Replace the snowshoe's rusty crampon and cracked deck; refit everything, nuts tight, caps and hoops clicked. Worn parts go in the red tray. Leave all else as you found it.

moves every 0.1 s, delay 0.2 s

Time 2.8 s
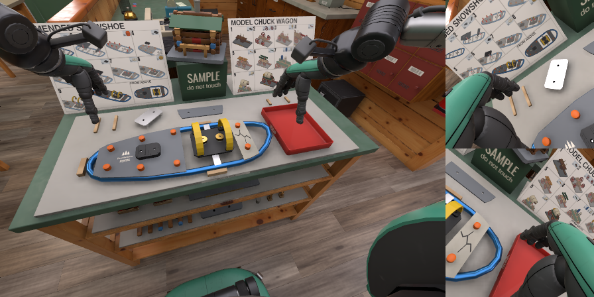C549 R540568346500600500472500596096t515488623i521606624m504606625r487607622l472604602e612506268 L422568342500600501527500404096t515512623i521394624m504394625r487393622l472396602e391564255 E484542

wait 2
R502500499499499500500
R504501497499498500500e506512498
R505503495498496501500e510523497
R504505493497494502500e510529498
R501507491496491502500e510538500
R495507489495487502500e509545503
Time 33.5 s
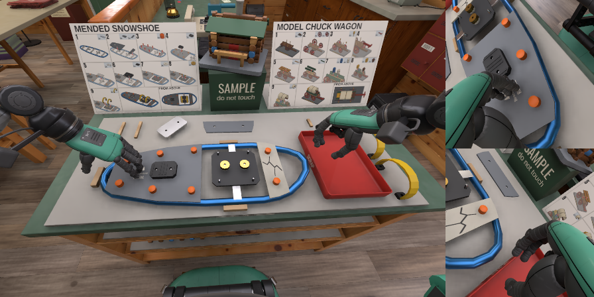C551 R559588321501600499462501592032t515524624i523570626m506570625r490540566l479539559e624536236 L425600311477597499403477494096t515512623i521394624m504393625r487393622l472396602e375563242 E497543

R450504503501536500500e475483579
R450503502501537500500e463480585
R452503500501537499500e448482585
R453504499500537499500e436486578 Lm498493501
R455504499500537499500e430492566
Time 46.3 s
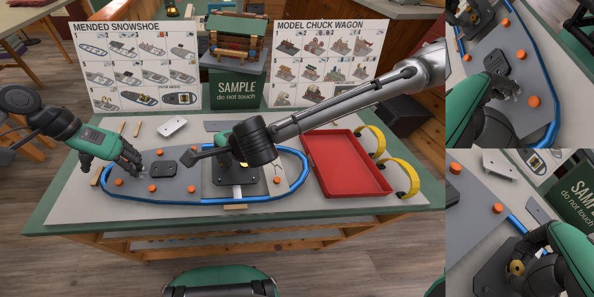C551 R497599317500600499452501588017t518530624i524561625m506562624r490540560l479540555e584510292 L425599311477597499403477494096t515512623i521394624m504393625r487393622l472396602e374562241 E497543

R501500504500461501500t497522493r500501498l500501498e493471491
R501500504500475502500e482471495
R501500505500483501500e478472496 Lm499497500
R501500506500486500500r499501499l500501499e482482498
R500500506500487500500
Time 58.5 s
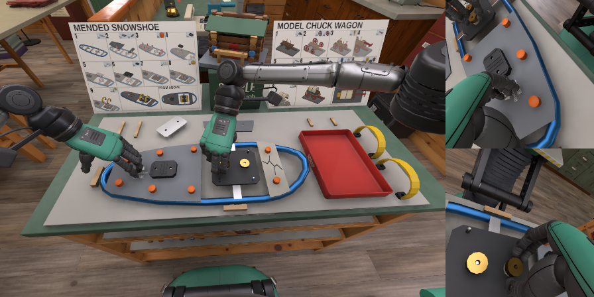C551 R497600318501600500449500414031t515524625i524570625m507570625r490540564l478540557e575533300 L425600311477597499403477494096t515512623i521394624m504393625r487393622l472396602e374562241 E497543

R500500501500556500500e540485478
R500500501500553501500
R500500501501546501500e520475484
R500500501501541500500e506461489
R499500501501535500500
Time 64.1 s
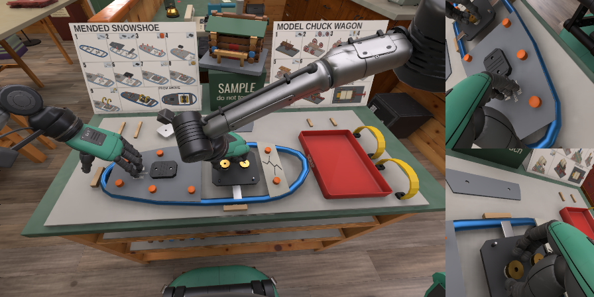C551 R498600318499600500578501562031t515523624i524569625m506569625r490540563l478539558e555519303 L425600311477597499403477494096t515512623i521394624m504394625r487393622l472396602e374562241 E497543

R499500501500534499500r500500502
Rr500500502
hold
Lm499498501
Rt500502500i500498500m500498500
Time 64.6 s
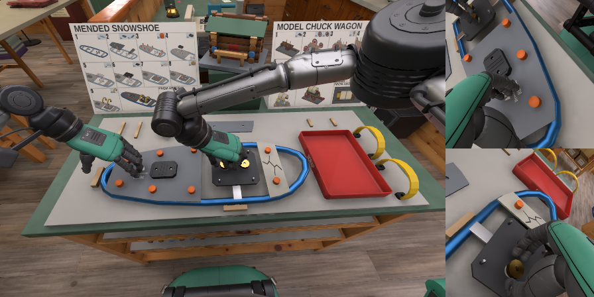C551 R498600318500600500599500517031t515524624i523570625m506569625r490540566l479539560e549524304 L425600311477597499403477494096t515512623i521394624m504394625r487393622l472396602e374562241 E497543

Rt500504500i500496500m500496500
R500501501500499501500t500504500
Rt500504500i500496500m500496500
R500500501499495500500t500499500i500496500m500496500
R500500501499478499500i500496500m500496500
R500501502500459500500i500496500m500501500e512484497
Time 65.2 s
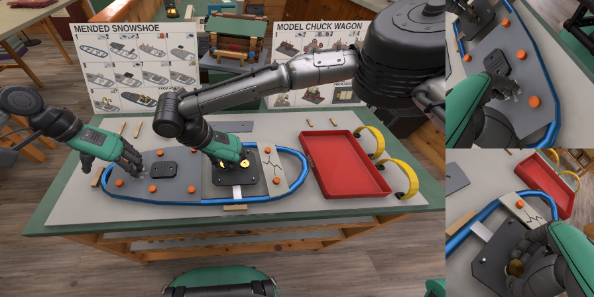C551 R498600318499600500598501520023t515527624i523564625m506564625r490540566l479539560e550524304 L425600311477597499403477494096t515512623i521394624m504394625r487393622l472396602e374562241 E497543

R500501502500448500500t500501500i500501500m500501500
R499500501500445500500t500510498i500497499m500496499r500500499l500500499
R500500500500444500500t501518495i499494497m499491497r500500497l500500497e536484492
R500500501500444500500t501523493i499490497m499490496e541484489
R501500502499444500500r500500497l501500497e545486485
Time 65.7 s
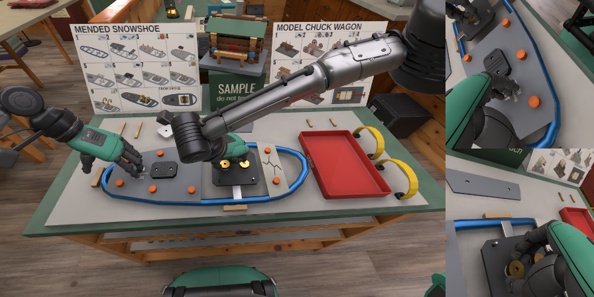C551 R497601318500600500548500588019t517528624i524561625m506562625r491540564l479539559e562516302 L425600312477597499403477494096t515512623i521394624m504393625r487393622l472396602e375562242 E497543

R501500502499444500500m500491496r500500497l501501497
R501500502499445501500e548493479
R501500502500446501500t499521493r499500497l500500498e545502479
R502501502500449501500r499500497l500500498
R502501502499452501500
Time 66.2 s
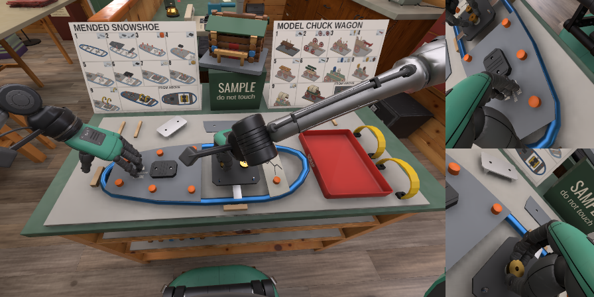C551 R497600318501600499453501588017t517529624i524561625m506562624r490540560l479540555e584511293 L425600311477597499403477494096t515512623i521394624m504393625r487393622l472396602e374562241 E497543

R501501503499459501500i498491497m500490496r500501498l500501498
R501500504500469501500 Lm500499501
R501500504500476501500e488482498
R501500505500479500500t498519494r500501499l500501499e501504501
R500501504499480500500e517530503
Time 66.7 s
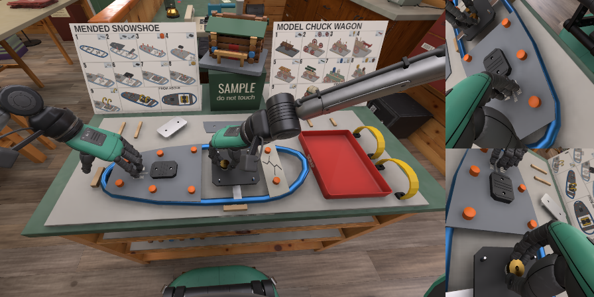C551 R497600317500600500408500540017t517530624i524561625m507563625r490541557l479541552e586504288 L425600311477597499403477494096t515512623i521394624m504393625r487393622l472396602e374562242 E497543

R500501504499476500500e523548504 Le501501502
R500501503499468500500t497520493r500502499e519558505
R500501503499462501500e508555507
R500501503498456501500
R499501503498449500500
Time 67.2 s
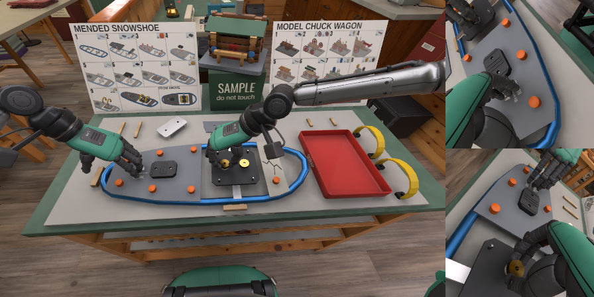C551 R497600318500600501400500491017t517529624i524561625m507562625r490543556l478542551e593525291 L425600311477597500403477494096t515512623i521394624m504394625r487393622l472396602e374561242 E497543

R499501503499445500500e463518522
R499500503499444500500
R498500503499444500500e452506520
R498500502499444500500
R498500502499444500500e450498514 Lm500498501
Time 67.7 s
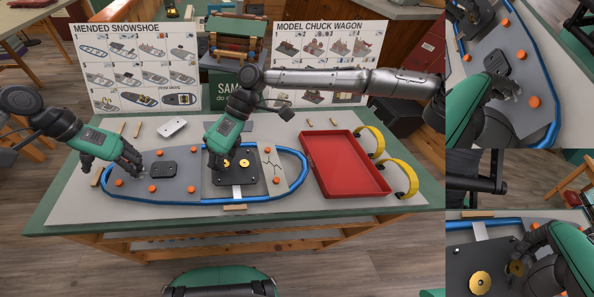C551 R498600318499600501450500414017t517530624i524561625m507563625r490543556l478542551e576534300 L425600311477597499403477494096t515512623i521394624m504394625r487393622l472396602e374561242 E497543

R498500502499444499500e451493510
R498500502500443499500
R498499501500443499500e463492503
R498499501500444499500
R497499501500444499500e476489500
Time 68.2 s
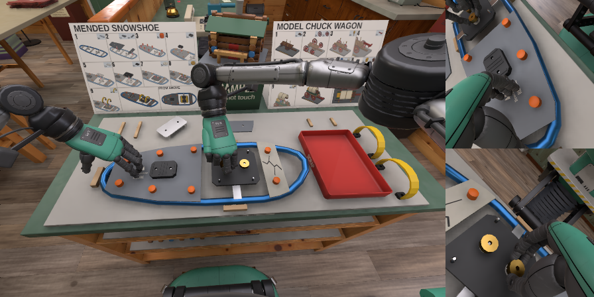C551 R498600318498600500546501411017t516530624i524561625m507563625r490543556l478542551e555532304 L425600311477597499403477494096t515512623i521394624m504394625r487393622l472396602e374561241 E497543

R498499500500458499500
R498499500500479499500 Lm499498501
hold
hold
Rt499514496i499493498m499492497
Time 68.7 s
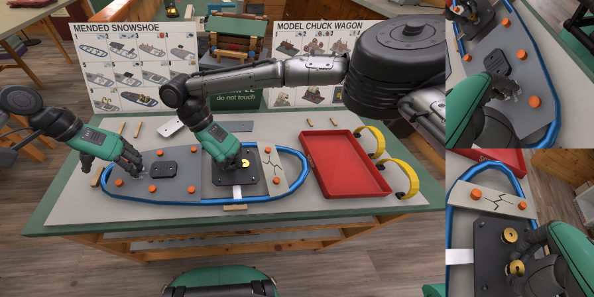C551 R498600318499600500587501451017t516530624i524561625m507563625r490543556l478542551e549529304 L425600311477597499403477494096t515512623i521394624m504394625r487393622l472396602e374561241 E497543

Rt500504499i500498499m500497499
R498500500500502499500t500499500i500501500m500501500
R498500500500506500500t500499500i500502500m500501500
R498500500500523500500t500498500i500502500m500502500
R499500501500541500500t500498500i500502500m500502500e512507500
R499501501499552500500t500496500i499505500m500504500r500499502l500499501
R500501501499555500500t499497500i499505500r500498504e526506499
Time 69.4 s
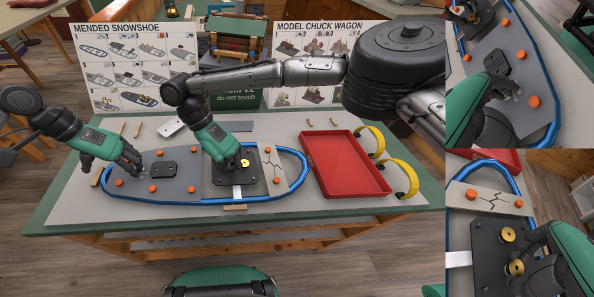C551 R498600318500600500575501434023t516527624i524565625m507566626r490543556l478542551e551531305 L425600311477597499403477494096t515512623i521394624m504393625r487393622l472396602e374561241 E497543

R500501501500556500500i499504500r500499503l501498505
R500500502500556500500r500499506l501499504e541501494
R500500501500556501500 Lm499498502
R501500501500556501500l500500502e548499488
R501501501500556501500i501499500r500500502
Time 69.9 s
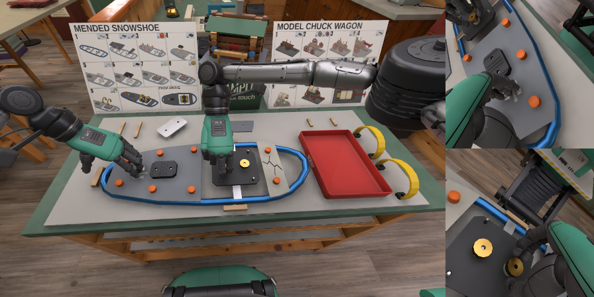C551 R497600318500600500486500401031t515524624i523570625m507570626r490541561l479540556e568533303 L425600311477597499403477494096t515512623i521394624m504393625r487393622l472396602e374561241 E497543

R500501501500557501500r500500502l500500502e548493480
R500501501500557501500
R500500501500555501500r500500502l500500502e535482479
R500500500500549501500r500499501 Lm499498500
R500500501501543500500e514469486 Lm499497500
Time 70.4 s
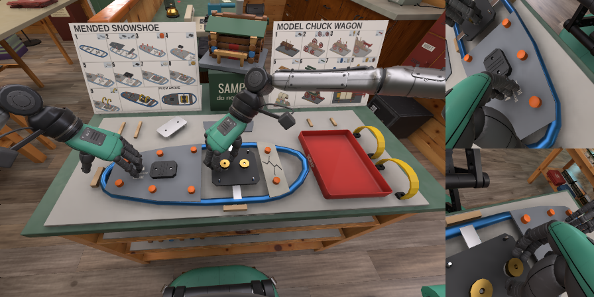C551 R497600318500600500409500459031t515524624i524569625m507570626r490541565l478540558e590529293 L425600311477597500403477494096t515512623i521394624m504394626r487393622l472396602e374561241 E497543

R500500501501538500500e500459491 Le502503502
R499499501500533500500
R500499500500528500500e489467496
R500500500500525500500e497486497
R500501499499525500500e507510499
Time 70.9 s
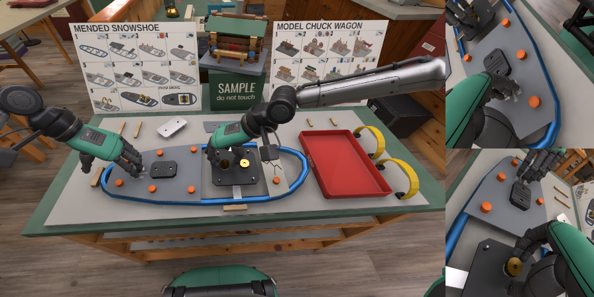C551 R497600318500600500404500527031t515524624i524569625m507570626r491540566l478539559e590511289 L425600311477597499403477494096t515512623i521394624m504393625r487393622l472396602e374562241 E497543

R499502499499533499500e513534502 Le501501502
R499501501500543499500e507541507 Lm499498501
R499500503501551500500
R499499503501555500500e473514520
R498499502501556499500
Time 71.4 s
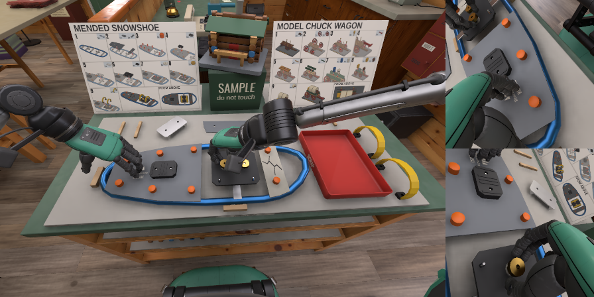C551 R498600318500600499436501577031t515524624i524569625m507570626r491540566l478539559e592523291 L425600311477597499403477494096t515512623i521394624m504394625r487393622l472396602e374561241 E497543

R498500501501557498500e451507526
R499501500501557498500e446505523
R499500501500556498500e447506518
R499500501500556499500e451506512
R499501500499557499500e451494507
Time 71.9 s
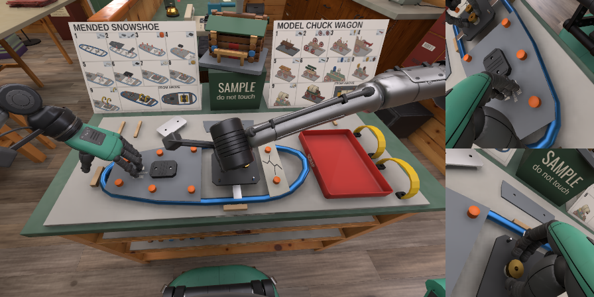C551 R498600318499600500529500596031t515524624i524569625m507570626r491540566l478539559e569526302 L425600311477597499403477494096t515512623i521394624m504394625r487393622l472396602e374561241 E497543

R499500500500557499500e458493504
R500500500499557498500e465495502
R500500500499544499500e475494500
R499499501499523499500 Lm500498501
hold
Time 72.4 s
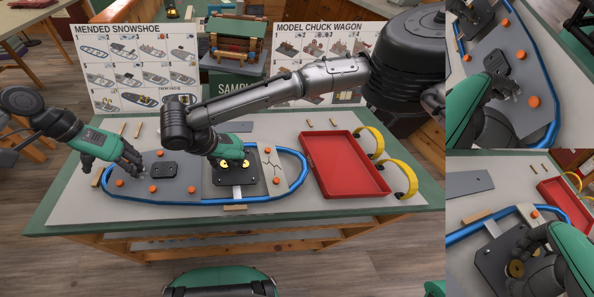C551 R498600318499600500596501528031t515524624i524569625m507570626r491540566l478539559e551524304 L425600311477597499403477494096t515512623i521394624m504393625r487393622l472396602e374562242 E497543

hold
hold
Rt500504500i500495500m500494499
R500500501500499500500
Ri499495500m500495500
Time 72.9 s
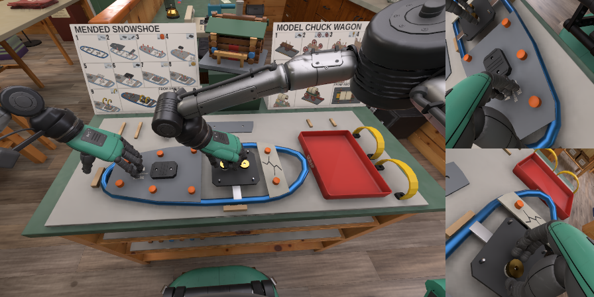C551 R498600318500600500599500517029t515525624i524568625m507569625r491540566l478539559e550524304 L425600312477597499403477494096t515512623i521394624m504393625r487393622l472396602e374562241 E497543

R500500501500495500500t500503500i499495500m500496500
R499501501500479500500t500499500i500495500m500501500
R499501502499460500500i500495500m500501500e514486498
R500501501499449500500t500508499i500497499m499496499
R500500501500446500500t501518495i498493497m499491497r500500497l501500498e528480494 Lm499498502
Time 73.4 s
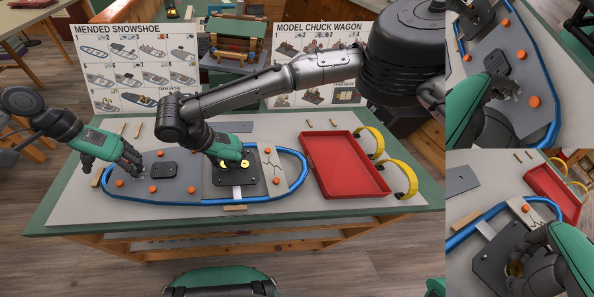C551 R498600318500600500589501545023t515526624i524562626m507565625r491540566l478539559e552521303 L425600311477597499403477494096t515512623i521394624m504393625r487393622l472396602e374562241 E497543

R500500501500446500500t502524492i498490496m499488495
R500500501500446500500m500490496r500500497l501500497e538483489
R500500502500445500500t500523492i499490497m500489496r500500497
R500500502500445501500l500500498e547488482
R501500502499445501500t499522493r500500497l500500498
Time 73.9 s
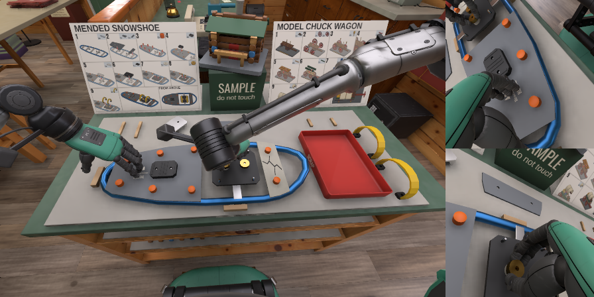C551 R497600318500600500514500599017t517529624i524561625m506562625r491540562l479540556e569513299 L425600312477597500403477494096t515512623i521394624m504393626r487393622l472396602e374561242 E497543

R500500502499446500500 Lm499498500
R500500502499446500500t498522493m500490496r499500497l500501498e539503481
R501501502499448501500
R501500502500459502500t498522492r500501498l500501498e505485490
R501500503500471502500
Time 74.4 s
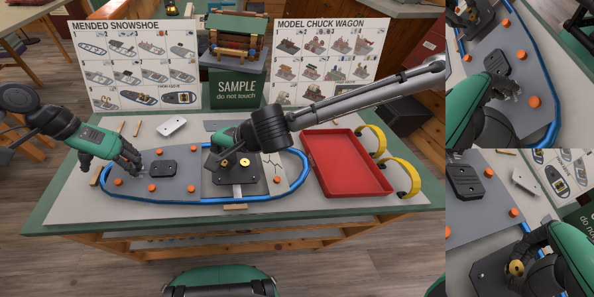C551 R497600318501600499427501568017t517530624i525561625m506562625r490540558l479540553e588511290 L425600311477597499403477494096t515512623i521394624m504393625r487393622l472396602e374562241 E497543

R500500504500477501500e489480497 Lm500498501
R500500504500479500500t499521493r499501499l500501499e497496500
R500500504500479500500e512524503
R499501503499474500500e525550505
R499501503499468500500i497490496r500502499l500500499e522561505
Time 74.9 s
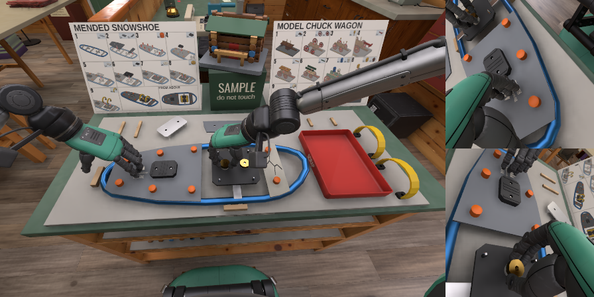C551 R497600318500600500404500529017t516529624i525561625m506562625r490541557l478542552e588507289 L425600311477597500403477494096t515512623i521394624m504393625r487393622l472396602e374562242 E497543

R500500503499465501500
R500501503499459501500
R499501503499451500500
R499500502499446500500
R498500502498445500500e459514522
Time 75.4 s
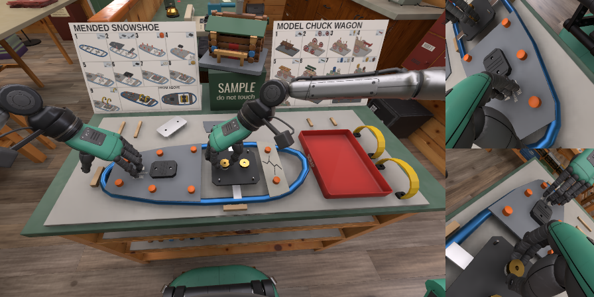C551 R498600318500600501408501462017t516530624i524561625m506562625r490543556l478542551e590530293 L425600311477597500403477494096t515512623i521394624m504393625r487393622l472396602e374561242 E497543

R498500502498445500500 Lm500498501
R498500502499445500500e451504518
R498500502499445500500
R498499501500445499500e451493511
R498500501500445499500
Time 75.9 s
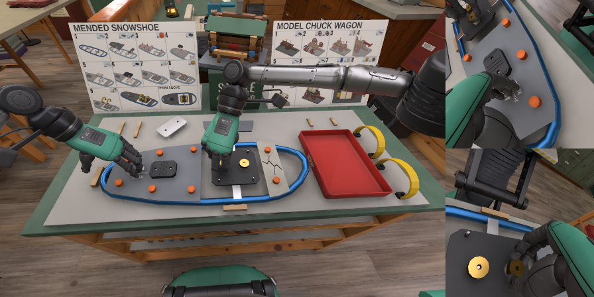C551 R498600318499600500480500402017t515530624i524561625m506563626r490543556l478542551e568535302 L425600311477597499403477494096t515512623i521394624m504394625r487393622l472396602e374562241 E497543

R498499501500445499500e462490504
R498500501499446499500
R498499501500447499500e474490501
R498497500500463499500
R498495500500483499500t499521493m500488495
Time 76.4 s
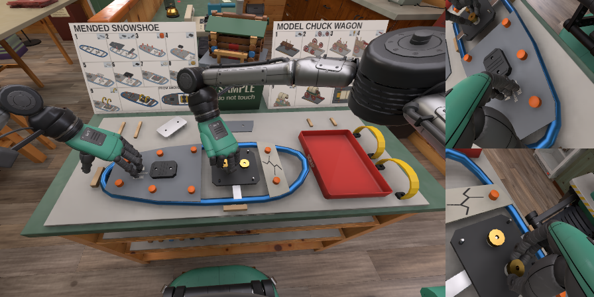C551 R498600318499600500569501427017t515530624i524561625m506563626r490543556l478542551e551530304 L425600311477597499403477494096t515512623i521394624m504394625r487393622l472396602e374561241 E497543

R498496500
Rt500519494i498490497
Rt501514496i499493498m500490496
Rt502515496i499494498
R500499501t503514496i499495498m500491496
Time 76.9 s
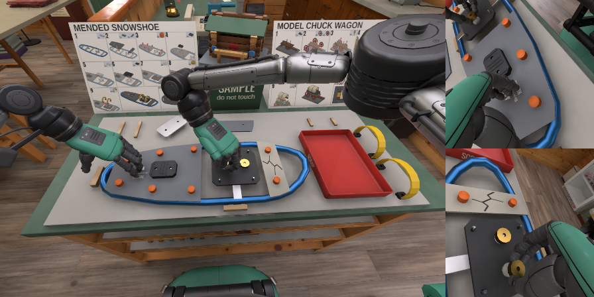C551 R497598318499600500579501439018t512529624i524560625m506563626r490543556l478542551e550529304 L425600311477597499403477494096t515512623i521394624m504393625r487393622l472396602e374561241 E497543

R500491502500505500500t503512497m500492497 Lm499498502
R501481503500512500500t502511497i499496499
R504475505499523500500t501510497m500493497
R507474507499532500500t501509497i499496499m500494497e516492499
R511473512499537500500t501510498e523490497 Lm499498501
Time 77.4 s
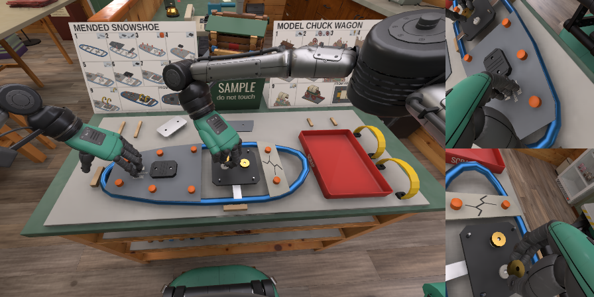C551 R498592319499600500568501426018t514529624i524561625m506563626r490543556l478542551e552527304 L425600311477597500403477494096t515512623i521394624m504393626r487393622l472396602e374561241 E497543

R515472516500538500500t501511498e527490496
R519472520500539500500t501512497m500493498e530492495
R522472522500539500500t502513497i498495499e532492493 Lm499498500
R525475525499539500500t502510497i498496499e532492491
R526478526499538500500t502511497e530492490
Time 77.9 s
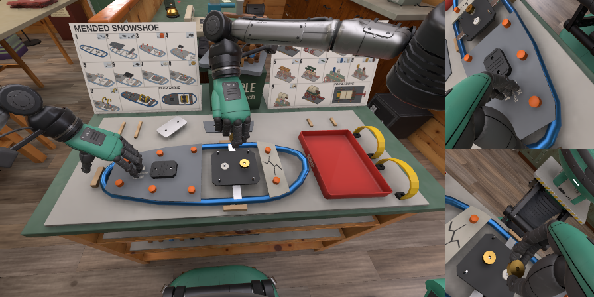C551 R507577327500600500506500400019t514529624i524561625m506564626r490543556l478542551e566522302 L425600311477597500403477494096t515512623i521394624m504394626r487393622l472396602e374561241 E497543

R527482527500538500500t501510497
R528486527500538500500t500511497
R528493527500538500500t500512497i499495498
R527500527500538500500e527501488
R525510526500538500500e527502486
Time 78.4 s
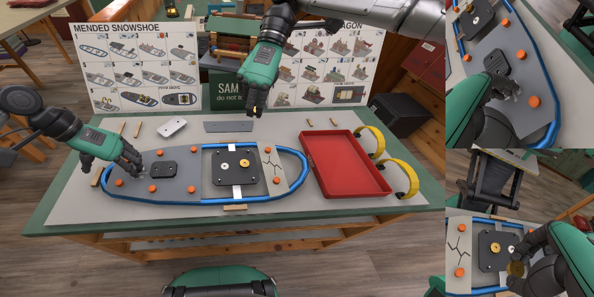C551 R521569340499600500441499419019t515528624i523561625m506563626r490543556l478542551e581521297 L425600311477597499403477494096t515512623i521394624m504393625r487393622l472396602e374561241 E497543

R524518524500539500500e528503484
R521530520500538499500
R518540517500538499500
R514550513500536500500
R510555510501533500500e520516486 Lm499498502
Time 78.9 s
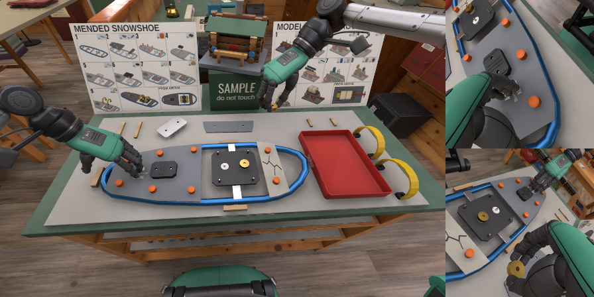C551 R533580351500600499403500475019t515529624i523561625m506563626r490543556l478542551e595524289 L425600311477597499403477494096t515512623i521394624m504393625r487393622l472396602e374562241 E497543

R506555506501527500500e513514491
R503551503501521500500e508513494
R500541501501513500500e503511498
R499528501
R499516500501501499500
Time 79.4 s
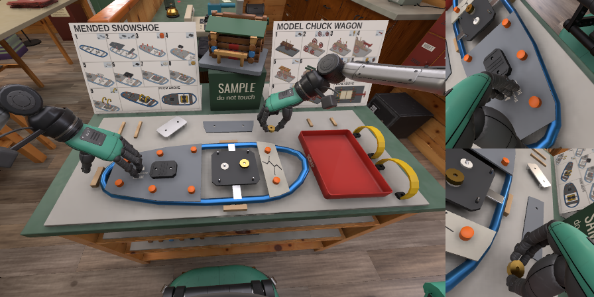C551 R536605354499600499402499520019t515529624i523561625m506563626r490543556l478542551e601532285 L425600311477597499403477494096t515512623i521394624m504394626r487393622l472396602e374562241 E497543

hold
Lm500497500
Rt500510497i500496499
Rt500507498i500498499m500496498
Rt500503500i500499500m500498500
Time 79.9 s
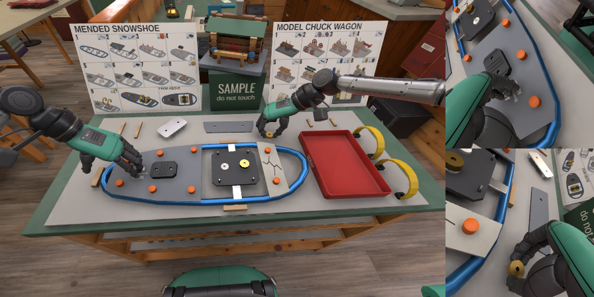C551 R536609354500600500402500521019t515528624i523561625m506563626r490543556l478542551e600533285 L425600312477597499403477494096t515512623i521394624m504393625r487393622l472396602e374562241 E497543

R499501501499499500500t500500501i499500500m500501500 Lm499498501
Rt500499500i499501500m500501500
R499501501500498500500t500499500i499502500m500502500
R500493501500500500500t500498499i500503500m500502500
R500481501500503500500t500495500i500505500m500505500
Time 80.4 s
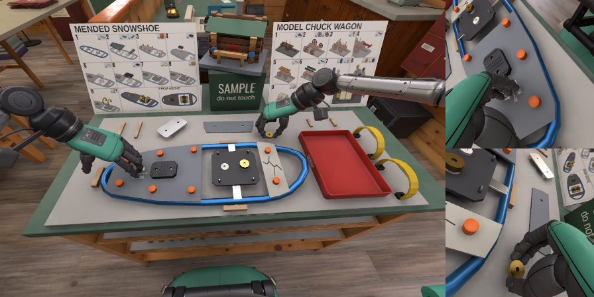C551 R536609354500600500402500519022t515527625i523563625m506565626r490543556l478542551e600533285 L425600311477597499403477494096t515512623i521394624m504393625r487393622l472396602e374562241 E497543

R499473500500514500500t500494500i501507500m500507500r500499502l500499501
R498473498500527500500t500497500m500505500r500498506l501498505
R496477497500534500500r500499505e512471483
R494481495500534500500m501500500r500497504l501498504e505467487 Le503506503
R493485493500533500500i500501500r500498504l500499504e501469490
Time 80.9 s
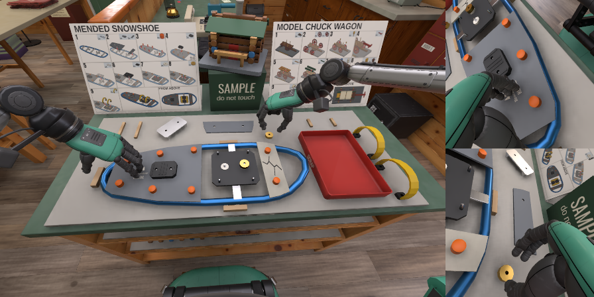C551 R535598353500600500413500549034t514522624i524570625m506572626r490541561l478540555e605525280 L425600312477597499403477494096t515512623i521394624m504394625r487393622l472396602e374562242 E497543

R492490490499532500500l500500504e502483492
R491491489499532500500e503497495
R489494487499534499500r500501501e503509500
R488496486500537499500r500501501e500514506
R486497484500539500500r500501501e491507513
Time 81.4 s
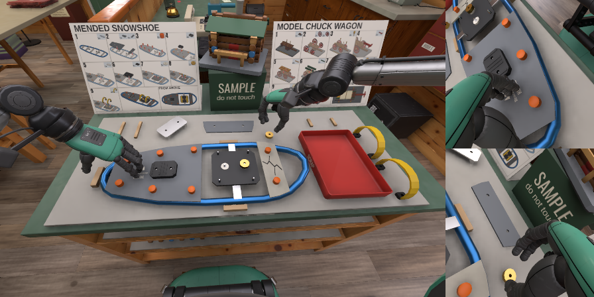C551 R531592347500600499454501589035t514522624i524571625m507572626r490539565l478539559e606518276 L425600311477597499403477494096t515512623i521394624m504394625r487393622l472396602e375562241 E497543

R485499482501540500500e481497520
R484501481500540499500r500500501e471492527
R484503480500539499500e465493530
R483503479499539499500e461495530
R483504477499539499500e458497529 Lm500498502
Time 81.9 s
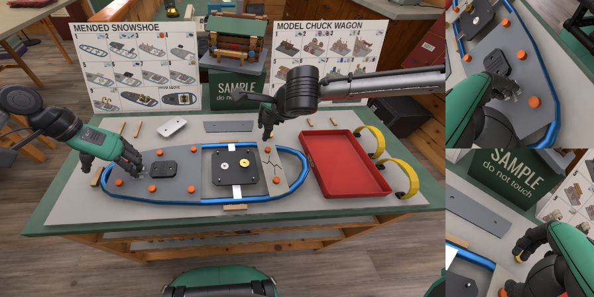C551 R524591337499600501521500598035t514522624i524571625m507572626r490540566l478539560e597518286 L425600311477597499403477494096t515512623i521394624m504394625r487393622l472396602e375562241 E497543

R482504477499539499500e453496527
R483504478499539499500e454499523
R483503479499539499500e458503519 Lm500497501
R484501479498539499500e458502515
R485501480498539499500e458492510
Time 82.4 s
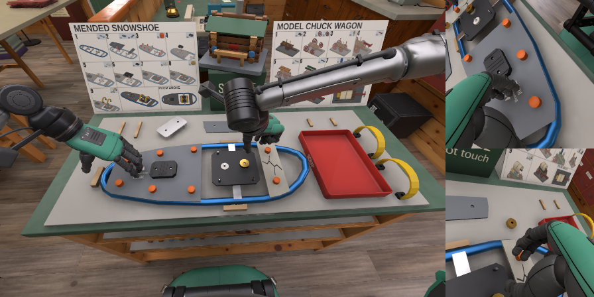C551 R516593326499600501578500562035t514522624i524571625m507572626r490540566l478539560e576517298 L425600312477597499403477494096t515512623i521394624m504394626r487393622l472396602e375562241 E497543

R486499482499537499500e463484505
R490498489499524500500e476487502
Re490492499 Lm499497500
hold
hold
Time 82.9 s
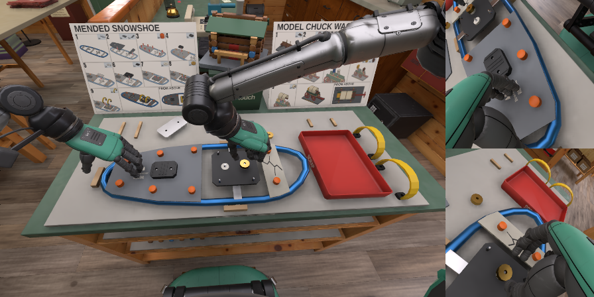C551 R511592319500600501598500518035t514522624i524571625m507572626r490540566l478539560e562512301 L425600312477597499403477494096t515512623i521394624m504393625r487393622l472396602e375562241 E497543

R499510502t501500500m500499500
R499519502499501499500t501505500i500498500m500497499r500500499l501500499
R500523501t500502500i500499500m500499500r500501500l501500500
R500520501
R500512501
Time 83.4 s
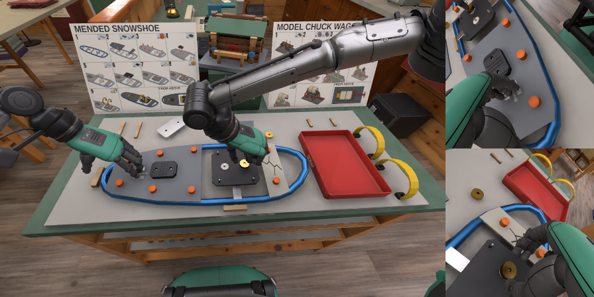C551 R511598319500600499598500518030t515525624i524570625m507570625r490540566l479539559e560515302 L425600311477597499403477494096t515512623i521394624m504393625r487393622l472396602e375562241 E497543

Rt500499500
hold
Rr500499500
Rt500502500i500497500m500496500
R499500502500499500500t500505500i500495500m500494500
R499500502500498500500i500495500m500494500 Lm499498502
R499500501500498500500t500504500i500495500m500494500
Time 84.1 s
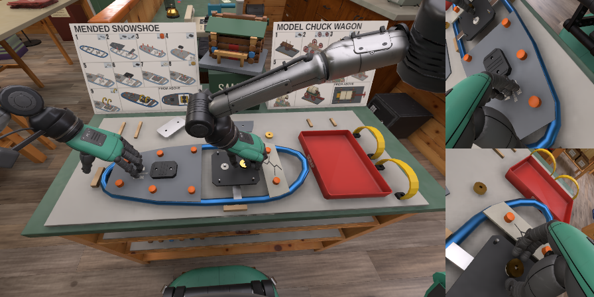C551 R511601319500600499598500518029t515524624i524569625m507568626r490540566l479539560e559517302 L425600311477597499403477494096t515512623i521394624m504393625r487393622l472396602e375562241 E497543

R500500501500498500500t500504500i500495500m500499499
Rt500499500i500495500
R499500501500495500500t501510497i499496498m499493497r500501499l500500499 Lm500497501
R499501501500479500500t502520494i498492497m499489496r500500497l500500497
R499501501500460501500t502521493i498491496m499489496e514487495
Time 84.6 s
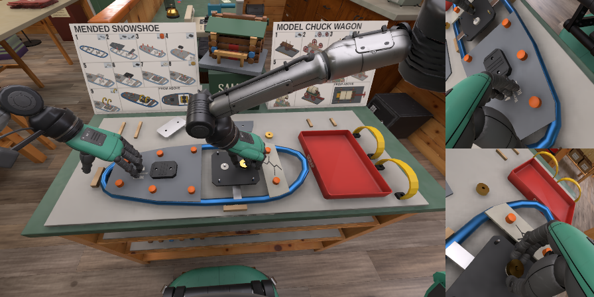C551 R511601319500600500598500521022t515527625i524563626m507565625r490540566l479539560e560516302 L425600311477597499403477494096t515512623i521394624m504394626r487393622l472396602e375562241 E497543

R500500502500449500500t501519494r500500497l501500497 Lm499497500
R500500502499445500500t501522493i499489497m500489496r500500497l501501498e530483488
R500500502499444500500t501524491i499489496r500500497l501501498
R500500502500444500500t502528489i498488496m500488495r500500497l500500498 Lm500497501
R499501501500444501500r500500497l500500498e555512479
